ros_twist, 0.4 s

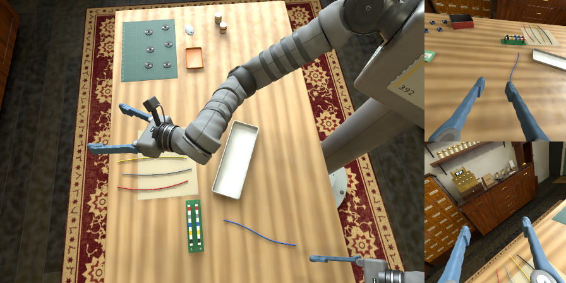R 627 -584 1071, 35 -89 -30, -93 -28 -24, 124. L 568 53 913, 39 -63 -67, -85 -53 0, 51. Camera 691 -215 1703, -29 -21 -93, -62 79 1

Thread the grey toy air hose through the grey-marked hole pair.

right_twist: {linear: {x: 0.037, y: 0.075, z: -0.158}, angular: {x: 0.21, y: 0.42, z: 0.45}}
right_gripper: {position: 0.124}
left_twist: {linear: {x: 0.000, y: 0.000, z: 0.000}, angular: {x: 0.00, y: 0.00, z: 0.00}}
left_gripper: {position: 0.051}
